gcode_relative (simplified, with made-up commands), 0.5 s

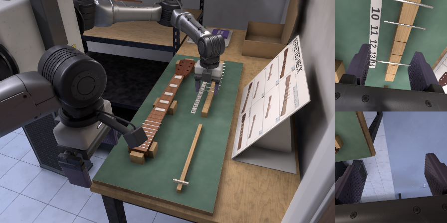R 380 -300 274, 0 0 -100, 0 -100 0, 94. L 503 274 83, 0 0 -100, 100 -2 0, 59. Base. Camera 606 -572 638, -23 75 -62, 96 29 -1

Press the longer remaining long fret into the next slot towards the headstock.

T2 G91 G1 X-61.4 Y-85.5 Z6.1 A0.0 B0.0 C0.0 S48.2
